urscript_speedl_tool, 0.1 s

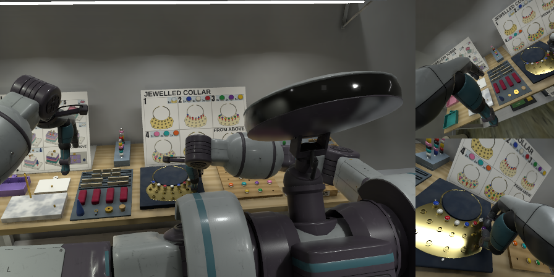R -31 770 1091, 0 100 8, 6 -8 100, 1, tips 24 42 134, 27 70 136, 8 56 79. L -380 544 901, 0 100 0, 18 0 -98, 119, tips 21 14 152, 30 -130 154, 6 -130 154. Base. Camera 795, 1 47 88, 100 -2 0

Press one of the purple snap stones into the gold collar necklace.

speedl(in_tool([0.000, 0.004, -0.051, 0.00, 0.00, 0.00]), a=5) # right
rq_move(250) # right
set_thumb([0.000, 0.000, 0.000]) # right
set_index([-0.001, 0.010, -0.009]) # right
set_middle([0.000, 0.000, 0.000]) # right
speedl(in_tool([0.000, 0.000, 0.000, 0.00, 0.00, 0.00]), a=5) # left
rq_move(0) # left
set_thumb([0.000, 0.000, 0.000]) # left
set_index([0.000, 0.000, 0.000]) # left
set_middle([0.000, 0.000, 0.000]) # left
set_base([0.000, 0.000, 0.00])
